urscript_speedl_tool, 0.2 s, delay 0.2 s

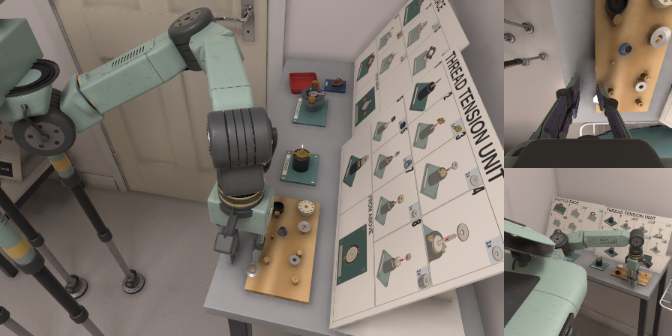R -23 500 310, -1 100 0, 96 1 -28, 29. Camera 529, -1 70 71, 100 2 0

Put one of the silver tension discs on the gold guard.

speedl(in_tool([-0.047, 0.001, 0.000, -0.01, 0.01, -0.01]), a=5)
rq_move(194)
